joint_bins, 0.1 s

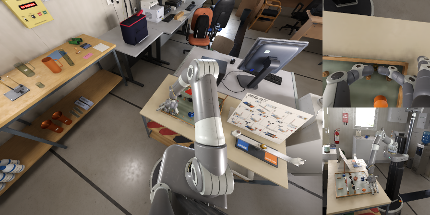R joints -16 58 8 96 -11 39 -66, 525 230 17, -17 5 -98, 21 98 2, 8, tips 0 -18 158, 30 114 166, 0 13 159, -30 113 166. Torso joints 870. Base. Camera 7 174 925, 52 14 -85, 25 -97 0

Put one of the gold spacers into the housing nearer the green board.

128 126 128 129 128 129 128 0 128 128 128 128 126 129 128 128 128 128 126 129 128 128 128 128
